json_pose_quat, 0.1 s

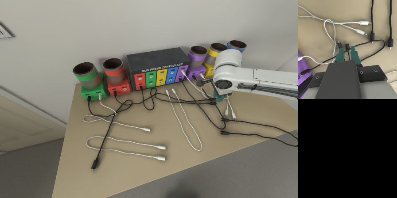R 726 -257 73, -9 -37 -93, -97 23 0, 23. Base. Head -14 54. Camera 513 177 496, 56 -15 -81, -25 -97 0
{"arm": {"position": [0.726, -0.257, 0.073], "rotation": [0.152, 0.607, -0.771, 0.120], "gripper": 0.023}, "base": [0.000, 0.000, 0.000], "head": [-0.252, 0.949]}

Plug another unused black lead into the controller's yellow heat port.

{"arm": {"position": [0.726, -0.258, 0.064]}, "head": [-0.254, 0.950]}
